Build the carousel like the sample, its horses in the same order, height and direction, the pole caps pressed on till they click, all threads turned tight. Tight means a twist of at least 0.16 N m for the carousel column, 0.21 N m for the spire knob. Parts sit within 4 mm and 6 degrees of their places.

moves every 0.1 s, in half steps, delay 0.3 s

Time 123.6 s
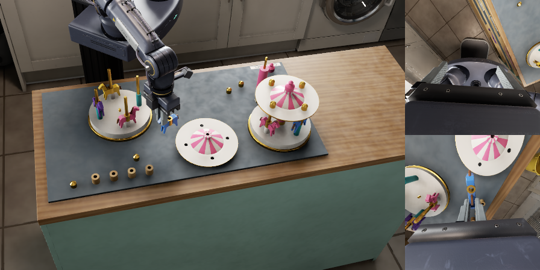C550 R486779499500600499558499419011e437699555 L518717648500600500457500410110e494674721

R457450602503600501500
R444464600502604499500
R434480595502602499500
R431490582503592501500
R434496568501580502500
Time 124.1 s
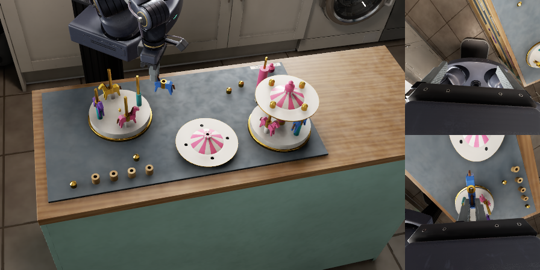C550 R477763528500600499467499406011e428680581 L518717648500600500457500410110e494674721

R449500547500558500500
R468500529500534500500e495494541
R487508513501514502500
R495516503
R498524501500500500500
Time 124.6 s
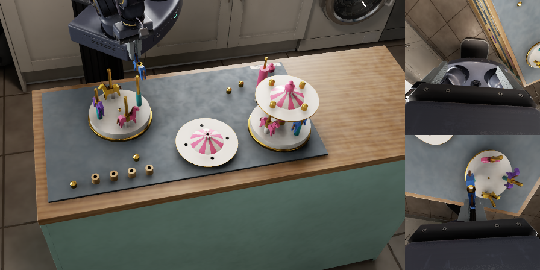C550 R462761546500600499413500450011e418675604 L518717648500600500457500410110e494674721

R498526501
R498516501
R500504500
hold
hold
